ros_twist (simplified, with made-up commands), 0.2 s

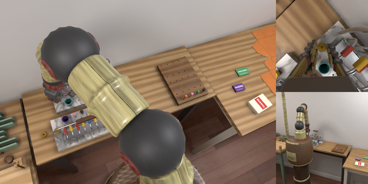R 600 312 49, 19 19 -96, 82 -57 5, 24. Base. Camera 85 142 1005, 40 -22 -89, -30 -95 10

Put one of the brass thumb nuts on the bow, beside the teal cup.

twist: {linear: {x: 0.002, y: 0.003, z: -0.010}, angular: {x: 0.00, y: 0.00, z: 0.00}}
gripper: {position: 0.019}
cmd_vel: {linear: {x: 0.000, y: 0.000}, angular: {z: 0.00}}
